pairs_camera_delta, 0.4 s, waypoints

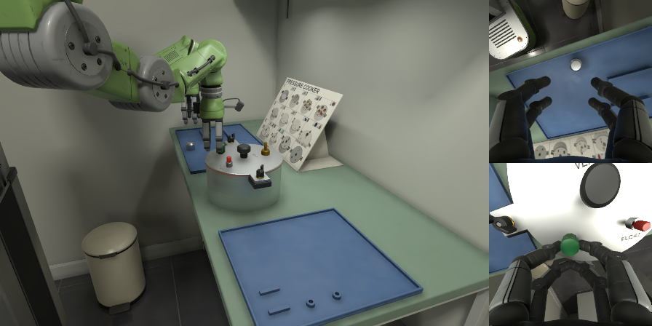R -92 -49 900, 0 91 41, 4 41 -91, 19, tips 18 -18 146, 18 17 146, -18 3 145, -18 -6 145. L -206 -180 1183, 1 91 41, 1 -41 91, 61, tips 19 38 146, 18 -39 147, -18 -39 146, -18 39 146. Base. Camera 465, -1 -91 -41

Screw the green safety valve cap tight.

R: position x=+9 y=-6 z=+13 rotation rx=+0.0 ry=+50.3 rz=+22.7 grip=-15 thumb thumb_x=+1 thumb_y=+31 thumb_z=-17 index index_x=+0 index_y=-41 index_z=-26 middle middle_x=+0 middle_y=-39 middle_z=-31 ring ring_x=+0 ring_y=+39 ring_z=-30 | L: position x=+0 y=+0 z=-1 rotation rx=+0.1 ry=+0.0 rz=+0.0 thumb thumb_x=+0 thumb_y=+0 thumb_z=+0 index index_x=+0 index_y=+0 index_z=+0 middle middle_x=+0 middle_y=+0 middle_z=+0 ring ring_x=+0 ring_y=+1 ring_z=+0 | base forward=+0 left=+0 turn_left=+0.0
